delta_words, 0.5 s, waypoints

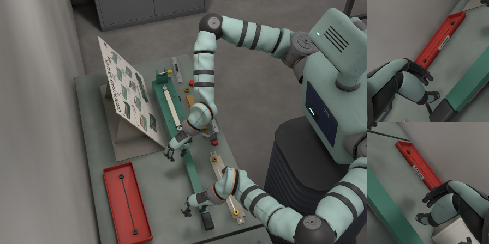R -52 1170 827, -7 100 -2, -90 -7 -44, 26, tips 12 20 105, 18 59 106, 4 58 105. L 8 1170 613, -8 100 -2, 99 9 11, 25, tips 12 -21 104, 18 -58 106, 3 -59 105. Base. Camera 1245, -2 76 64, 100 3 0

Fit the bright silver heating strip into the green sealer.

R right 132 down 13 away 27 tipaway 1 cw 1 tipright 4 open 1t500500500i500500500m500500500 L right 131 down 13 away 27 tipaway 1 cw 1 tipright 5 close 1t500500500i500501500m500500500 B500500500
